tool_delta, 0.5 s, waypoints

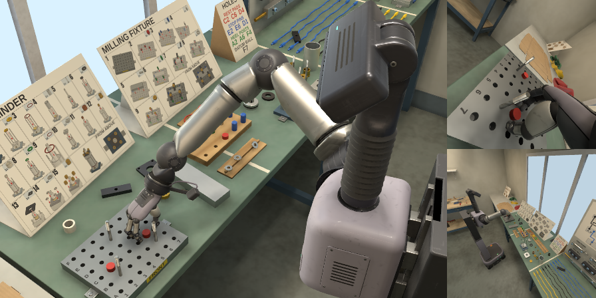R -190 941 805, -1 100 0, -77 0 -63, 29, tips 13 18 104, 20 60 105, 5 60 105, -8 34 55. Base. Camera 1819, 0 65 76, 100 1 0

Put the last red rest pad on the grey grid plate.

R472435468500500500501t500500500i500500500m500500500r500500500 B500500500
